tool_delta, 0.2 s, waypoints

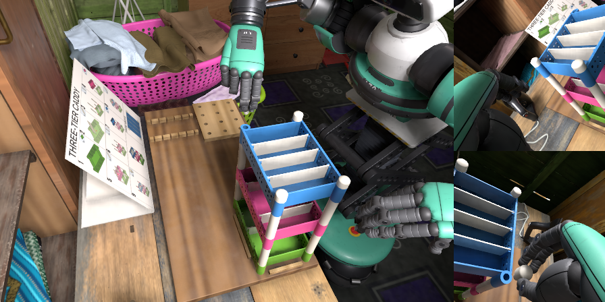R 56 369 499, -1 100 -2, -6 -2 -100, 12, tips 14 34 124, 24 61 125, 6 61 124, -10 43 55, -22 42 50. L 268 392 232, -24 97 8, 92 25 -31, 96, tips 15 12 123, 21 -106 124, 4 -106 125, -12 -107 122, -28 -104 102. Base. Camera 752, 3 72 70, 100 -4 0

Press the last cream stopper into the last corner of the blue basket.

R500506508499500500488t502516495i499491497m500491496r500500500l500500500 L500500500 B500500500
